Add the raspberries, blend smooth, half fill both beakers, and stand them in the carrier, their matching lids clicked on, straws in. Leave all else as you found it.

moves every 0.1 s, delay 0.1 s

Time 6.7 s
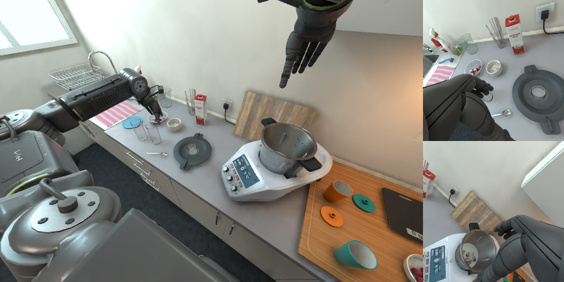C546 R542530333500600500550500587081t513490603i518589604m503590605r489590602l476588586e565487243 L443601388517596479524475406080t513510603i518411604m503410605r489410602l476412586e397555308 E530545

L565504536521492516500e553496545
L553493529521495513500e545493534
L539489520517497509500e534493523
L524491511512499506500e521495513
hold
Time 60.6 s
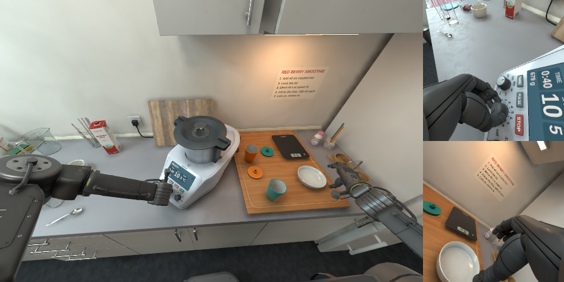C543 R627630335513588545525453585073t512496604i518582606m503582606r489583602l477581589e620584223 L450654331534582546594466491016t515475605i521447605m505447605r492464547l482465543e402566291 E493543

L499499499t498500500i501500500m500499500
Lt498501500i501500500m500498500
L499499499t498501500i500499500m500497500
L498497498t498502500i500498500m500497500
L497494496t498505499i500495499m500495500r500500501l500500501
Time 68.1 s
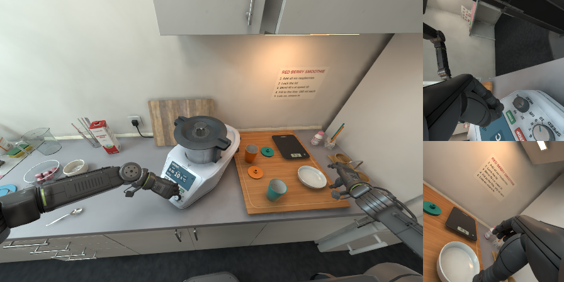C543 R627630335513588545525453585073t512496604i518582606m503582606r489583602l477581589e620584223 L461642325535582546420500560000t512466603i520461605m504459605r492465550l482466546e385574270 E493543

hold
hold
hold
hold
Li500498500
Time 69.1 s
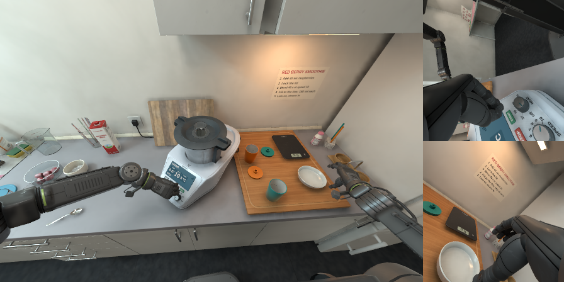C543 R627630335513588545525453585073t512496604i518582606m503582606r489583602l477581589e620584223 L461642325535582546420500560000t512466603i520461605m504459605r492465550l482466546e385574270 E493543

hold
hold
hold
hold
hold
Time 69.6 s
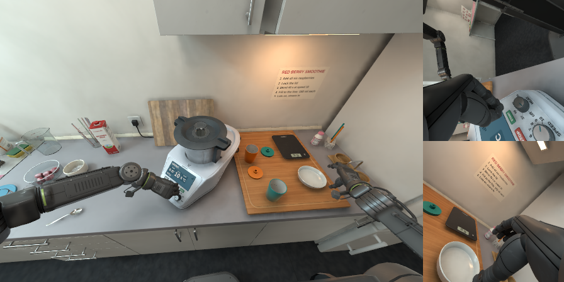C543 R627630335513588545525453585073t512496604i518582606m503582606r489583602l477581589e620584223 L461642325535582546420500560000t512466603i520460605m504459605r492465550l482466546e385574270 E493543

Lt500498499
hold
hold
hold
hold
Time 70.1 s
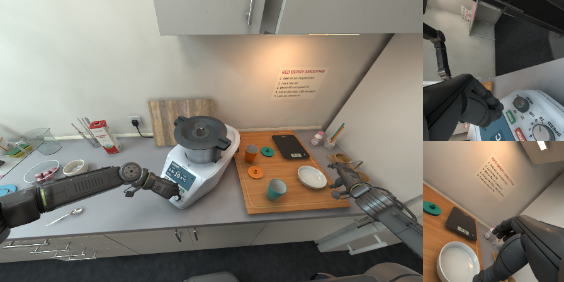C543 R627630335513588545525453585073t512496604i518582606m503582606r489583602l477581589e620584223 L461642325535582546420500560000t512466603i520460605m504460604r492465550l482466546e385574270 E493543

hold
hold
hold
Lt500497499
hold
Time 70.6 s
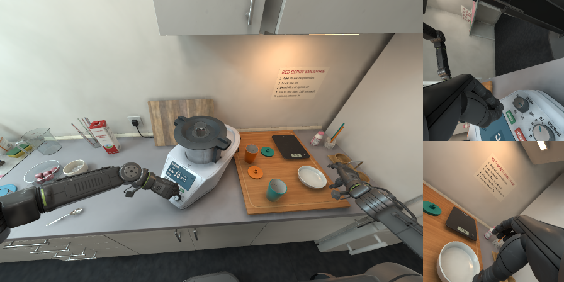C543 R627630335513588545525453585073t512496604i518582606m503582606r489583602l477581589e620584223 L461642325535582546420500560000t512466603i520460605m504460604r492465550l482466546e385574270 E493543

hold
hold
hold
hold
hold
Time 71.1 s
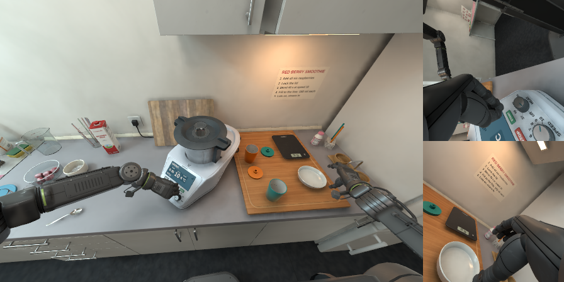C543 R627630335513588545525453585073t512496604i518582606m503582606r489583602l477581589e620584223 L461642325535582546420500560000t512466603i520460605m504460604r492465550l482466546e385574270 E493543

hold
hold
hold
hold
hold
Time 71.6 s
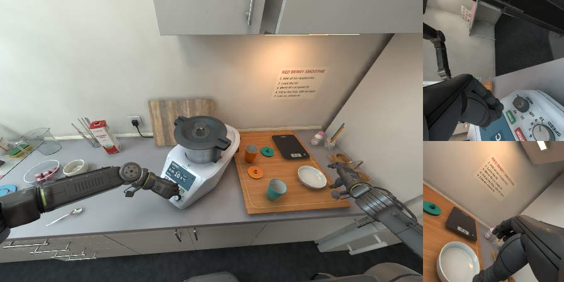C543 R627630335513588545525453585073t512496604i518582606m503582606r489583602l477581589e620584223 L461642325535582546420500560000t512466603i520460605m504460604r492465550l482466546e385574270 E493543

hold
hold
hold
hold
hold
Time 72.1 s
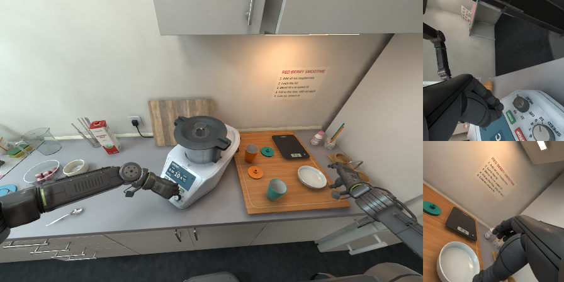C543 R627630335513588545525453585073t512496604i518582606m503582606r489583602l477581589e620584223 L461642325535582546420500560000t512466603i520460605m504460604r492465550l482466546e385574270 E493543

hold
hold
hold
hold
Li500500499
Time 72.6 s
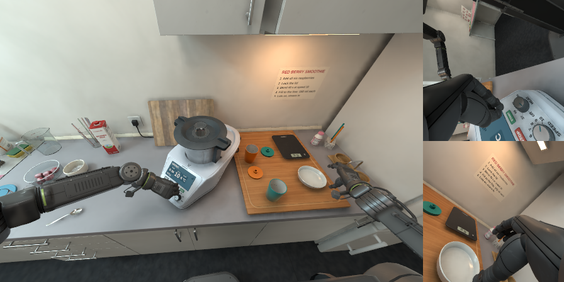C543 R627630335513588545525453585073t512496604i518582606m503582606r489583602l477581589e620584223 L461642325535582546420500560000t512466603i520460605m504460604r492465550l482466546e385574270 E493543

hold
hold
hold
hold
hold
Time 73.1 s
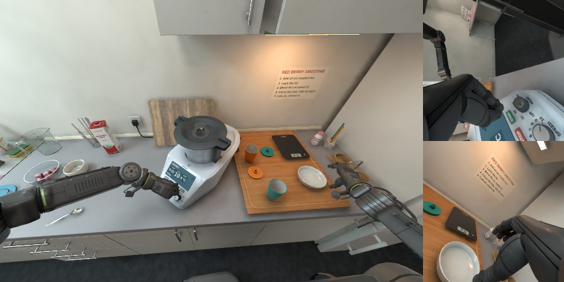C543 R627630335513588545525453585073t512496604i518582606m503582606r489583602l477581589e620584223 L461642325535582546420500560000t512466603i520461605m504460604r492465550l482466546e385574270 E493543

hold
hold
hold
hold
hold
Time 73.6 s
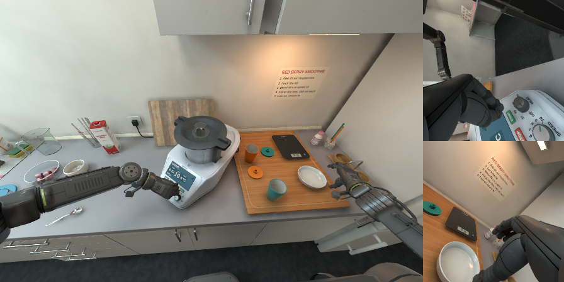C543 R627630335513588545525453585073t512496604i518582606m503582606r489583602l477581589e620584223 L461642325535582546420500560000t512466603i520461605m504460604r492465550l482466546e385574270 E493543

hold
Li500499500
hold
hold
hold
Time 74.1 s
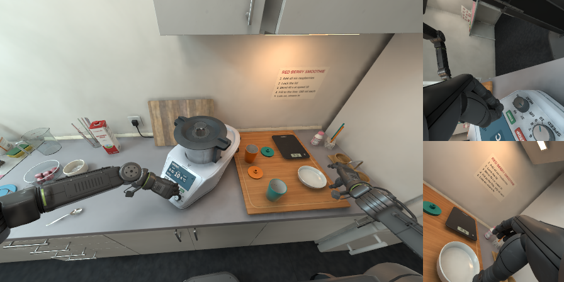C543 R627630335513588545525453585073t512496604i518582606m503582606r489583602l477581589e620584223 L461642325535582546420500560000t512466603i519461605m504460604r492465550l482466546e385574270 E493543

hold
hold
Li501498500
hold
hold
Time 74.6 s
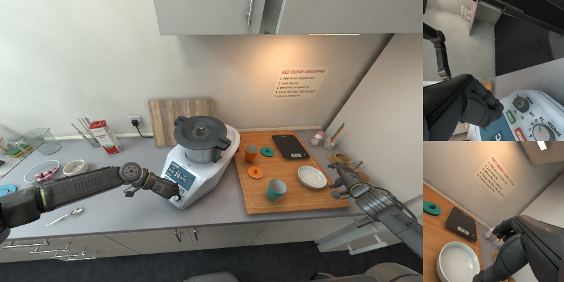C543 R627630335513588545525453585073t512496604i518582606m503582606r489583602l477581589e620584223 L461642325535582546420500560000t512466603i520461605m504460604r492465550l482466546e385574270 E493543

hold
hold
hold
hold
hold
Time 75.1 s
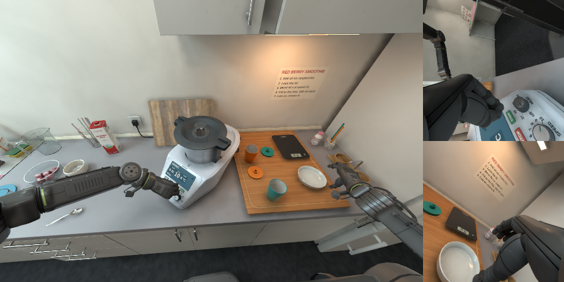C543 R627630335513588545525453585073t512496604i518582606m503582606r489583602l477581589e620584223 L461642325535582546420500560000t512466603i520461605m504460604r492465550l482466546e385574270 E493543

hold
hold
hold
hold
hold
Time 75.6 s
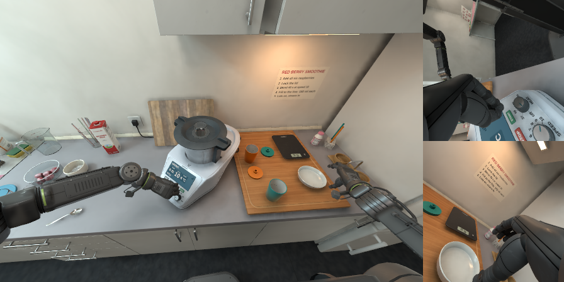C543 R627630335513588545525453585073t512496604i518582606m503582606r489583602l477581589e620584223 L461642325535582546420500560000t512466603i520461605m504460604r492465550l482466546e385574270 E493543

hold
hold
hold
hold
L497496498499498500500t499499500i501497501m501499500r500500501
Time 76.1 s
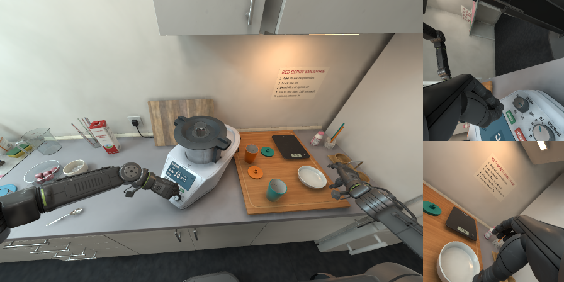C543 R627630335513588545525453585073t512496604i518582606m503582606r489583602l477581589e620584223 L461642325535582546420500560000t512466603i520460605m504460604r492465550l482466546e385574270 E493543

L495493497498495500500t499507501i502490502m501491501r500500502l500500501
L492487495497491499500t499518501i502480502m501484501r500500503e492488493
L491481494495488499500t500520500i501479501m500483500r500500502l500500501
L493474496493484498500t500515500i500483499m500484500r500500502l500500501
L497469498492481498500t501507500i499490498l500500501
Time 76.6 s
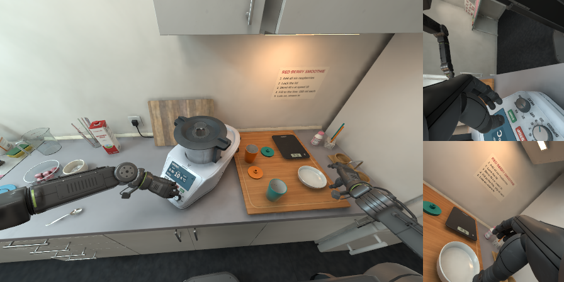C543 R627630335513588545525453585073t512496604i518582606m503582606r489583602l477581589e620584223 L459639324531583546415503553022t511480604i522445607m505445605r492465553l482466547e383571268 E493543

L503465501491480498500l500500501
L509463503491479498500r500501501l500500501
L513462505490479498500t501499500i499500500l500500501
L514463505490479498500e502469509
L515462505490479498500r500500501e504467510
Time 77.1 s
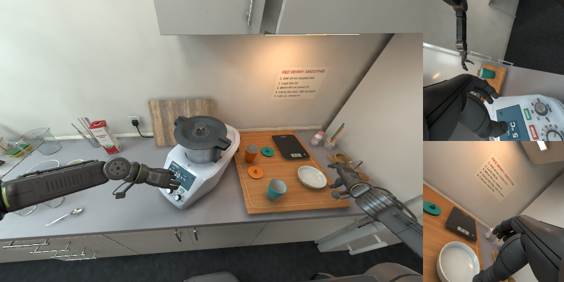C543 R627630335513588545525453585073t512496604i518582606m503582606r489583602l477581589e620584223 L461624325520588542404510525039t512487604i520435605m505436605r492466555l482466548e380562266 E493543

L514462505491479498500l501501502e507465511
L515462505491478498500e507465510
L514463505491478498500l500501501e509465510
L516464506491478498500e512466512
L518466508490478497500e515469514
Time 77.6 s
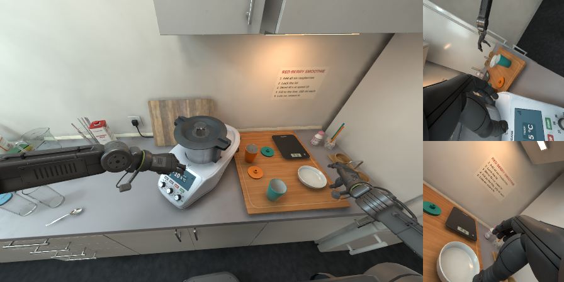C543 R627630335513588545525453585073t512496604i518582606m503582606r489583602l477581589e620584223 L466609327510593534401514493038t513486604i520435605m505435605r492466556l482467550e383547270 E493543

L523469511490478497500
L528473513490478498500
L533476516491479498500
L536479518491479498500
L537481520491479497500
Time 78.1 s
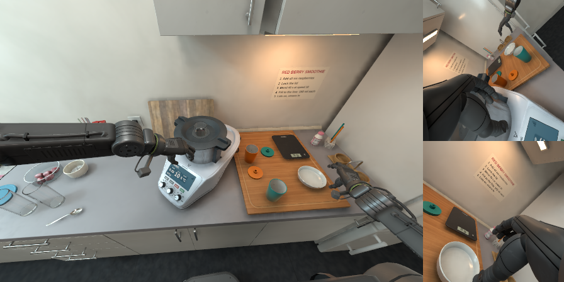C543 R627630335513588545525453585073t512496604i518582606m503582606r489583602l477581589e620584223 L477597332504597523409513461038t513486604i520435605m505435605r492466556l482467550e391536279 E493543

L538483521491478497500
L539485524492480498500e545488529
L541488528493481498500e549491529
L543493534494484498500e553494528
L544497539495486498500
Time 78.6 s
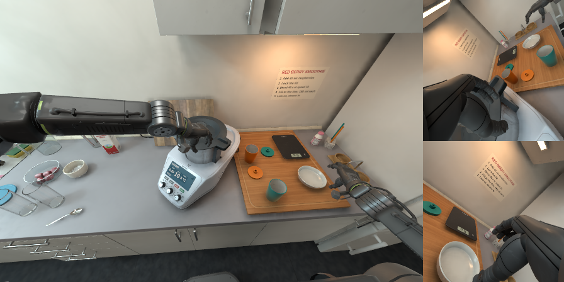C543 R627630335513588545525453585073t512496604i518582606m503582606r489583602l477581589e620584223 L493590342501599510425508434038t513486604i520435605m505435605r492466556l482467550e409530291 E493543

L541501539496489499500
L536502536497491499500
L527502528498493499500
L518501519499495499500
L509501510
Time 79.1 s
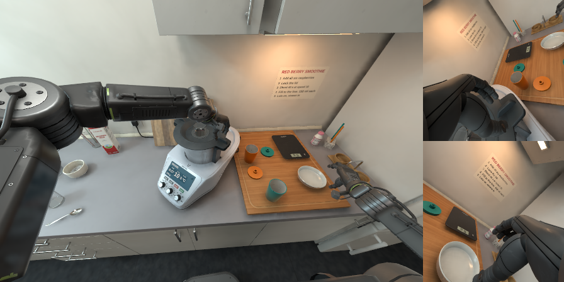C543 R627630335513588545525453585073t512496604i518582606m503582606r489583602l477581589e619584222 L510590357501600503437503422038t513486604i520435605m505435605r492466556l482467550e430532301 E493543

hold
hold
hold
hold
hold
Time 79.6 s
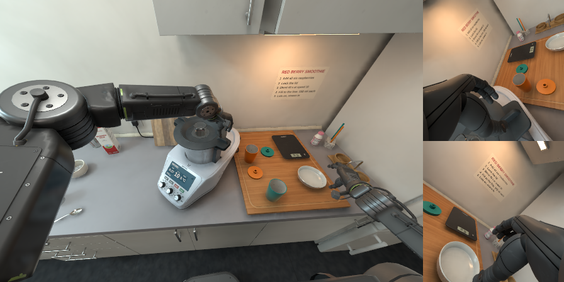C543 R627630335513588545525453585073t512496604i518582606m503582606r489583602l477581589e620584222 L512590360502600503439503421038t513486604i520435605m505435605r492466556l482467550e434534302 E493543

R497497503
R493492511500501501500e501504512
R486485522499501503500e503505522
R479476533498501505500e504506533
R472467540496500506500e506502543
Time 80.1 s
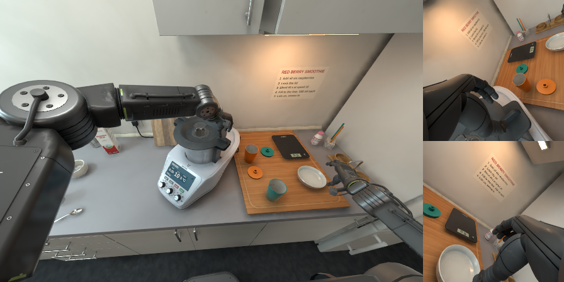C543 R625628339512589545526454585073t512496604i518582606m503582606r489583602l477581589e620585226 L512590360502600503439504421038t513486604i520435605m505435605r492466556l482467550e433534302 E493543

R466458542493499506500e506497550
R463450538491496505500e506490554
R462444529488494503500e507481551 L499499498
R463442518487492501500e506476546
R468444508487491500500e505473539
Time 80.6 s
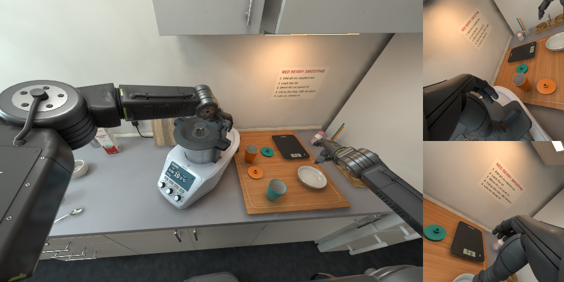C543 R611611355504594535527465590073t512496604i518582606m503582606r489583602l477581589e622583245 L512590360502600503439503421038t513486604i520435605m505435605r492466556l482467550e433534302 E493543

R474450499488491499500e504474530
R481459494489492498500e504475521
R487471493492494498500e502482515
R493482494
R497492496498498500500
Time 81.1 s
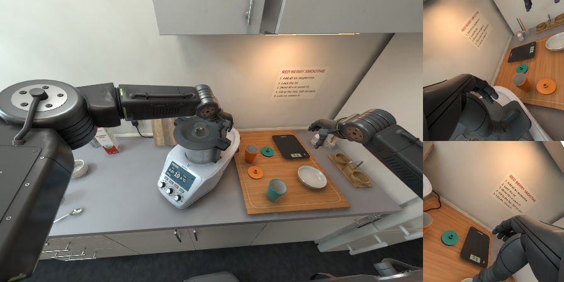C543 R601592356503598519516481597073t512496604i518582606m503582606r489583602l477581589e624573257 L513590360502600503439504421038t513486604i520435605m505435605r492466556l482467550e434534302 E493543

hold
hold
hold
hold
hold
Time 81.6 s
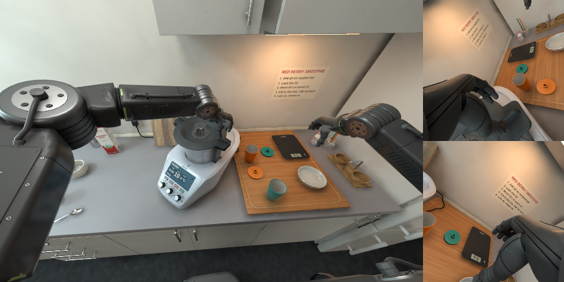C543 R600590355502599517514483598073t512496604i518582606m503582606r489583602l477581589e624572258 L513590360502600503439504421038t513486604i520435605m505435605r492466556l482467550e433534302 E493543

hold
R499499498
hold
hold
hold
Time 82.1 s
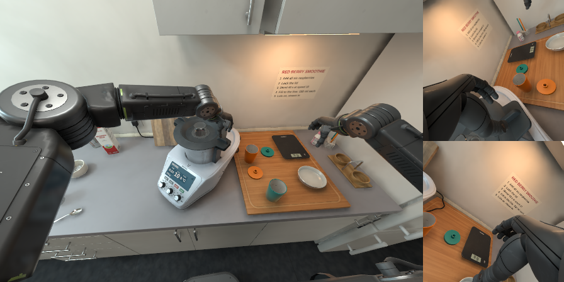C543 R600590355502599517514483598073t512496604i518582606m503582606r489583602l477581589e624572258 L513590360502600503439504421038t513486604i520435605m505435605r492466556l482467550e433534302 E493543

hold
hold
hold
hold
hold
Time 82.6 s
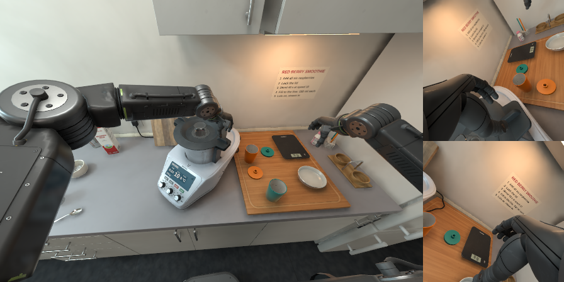C543 R600590355502599517514483598073t512496604i518582606m503582606r489583602l477581589e624572258 L513590360502600503439504421038t513486604i520435605m505435605r492466556l482467550e433534302 E493543

hold
hold
hold
hold
hold
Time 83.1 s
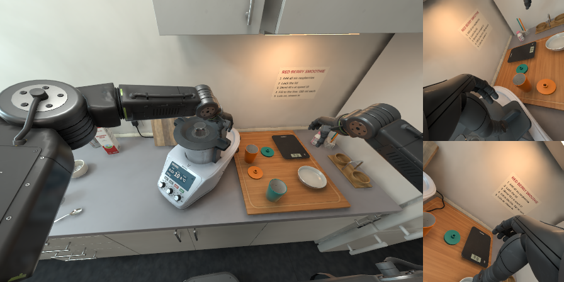C543 R600590355502599517514483598073t512496604i518582606m503582606r489583602l477581589e624572258 L513590360502600503439504421038t513486604i520435605m505435605r492466556l482467550e433534302 E493543

hold
hold
hold
hold
hold
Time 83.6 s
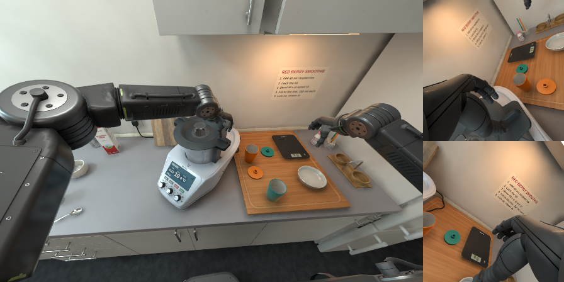C543 R600590355502599517514483598073t512496604i518582606m503582606r489583602l477581589e624572258 L513590360502600503439504421038t513486604i520435605m505435605r492466556l482467550e433534302 E493543

hold
hold
hold
hold
hold
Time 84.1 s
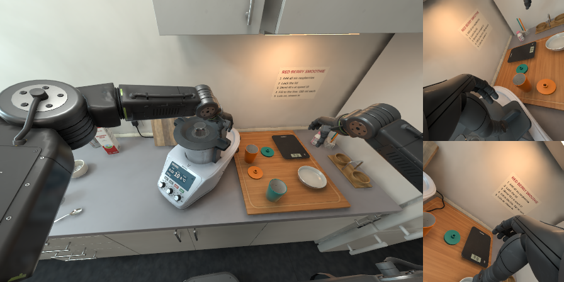C543 R600590355502599517514483598073t512496604i518582606m503582606r489583602l477581589e624572258 L513590360502600503439504421038t513486604i520435605m505435605r492466556l482467550e433534302 E493543

hold
hold
hold
hold
hold
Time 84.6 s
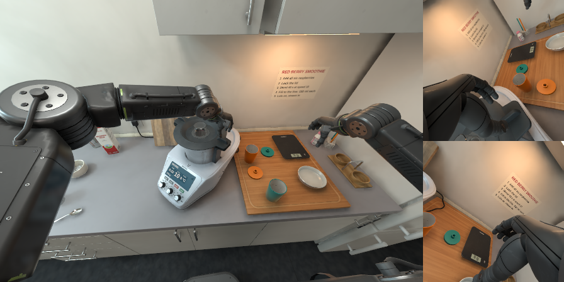C543 R600590355502599517514483598073t512496604i518582606m503582606r489583602l477581589e624572258 L513590360502600503439504421038t513486604i520435605m505435605r492466556l482467550e433534302 E493543

hold
hold
hold
hold
hold
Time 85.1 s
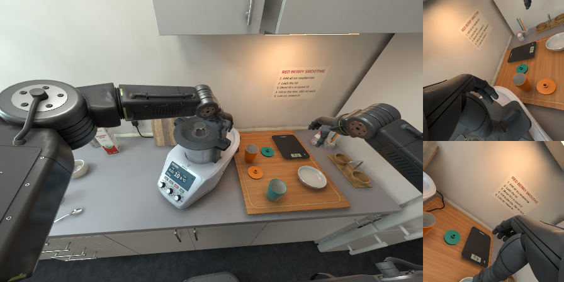C543 R600590355502599517514483598073t512496604i518582606m503582606r489583602l477581589e624572258 L513590360502600503439504421038t513486604i520435605m505435605r492466556l482467550e433534302 E493543

hold
hold
hold
hold
hold
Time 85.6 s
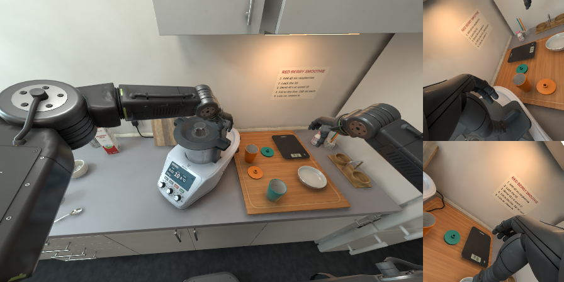C543 R600590355502599517514483598073t512496604i518582606m503582606r489583602l477581589e624572258 L513590360502600503439504421038t513486604i520435605m505435605r492466556l482467550e433534302 E493543

hold
hold
hold
hold
hold
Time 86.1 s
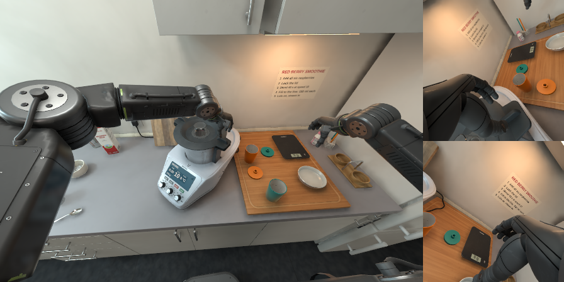C543 R600590355502599517514483598073t512496604i518582606m503582606r489583602l477581589e624572258 L513590360502600503439504421038t513486604i520435605m505435605r492466556l482467550e433534302 E493543

hold
hold
hold
hold
hold
